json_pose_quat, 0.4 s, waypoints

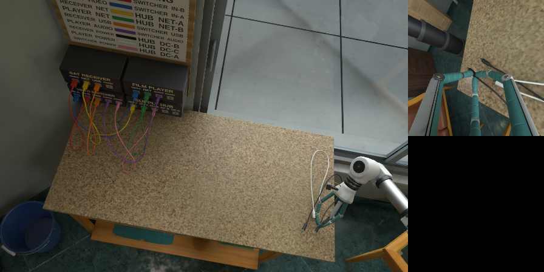R 409 -196 56, -61 31 -73, 65 -34 -68, 7, tips 0 -15 200, 7 1 199, -7 1 199. Base. Camera 52 354 1419, 45 -3 -89, 11 -99 8
{"arm": {"position": [0.409, -0.196, 0.056], "rotation": [0.313, -0.797, -0.480, 0.192], "gripper": 0.007, "thumb": [0.000, -0.015, 0.200], "index": [0.007, 0.001, 0.199], "middle": [-0.007, 0.001, 0.199]}, "base": [0.000, 0.000, 0.000]}

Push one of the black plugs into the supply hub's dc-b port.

{"arm": {"position": [0.411, -0.196, 0.064], "rotation": [0.315, -0.799, -0.475, 0.190], "gripper": 0.005, "index": [-0.006, -0.001, 0.194], "middle": [0.006, 0.000, 0.194]}}
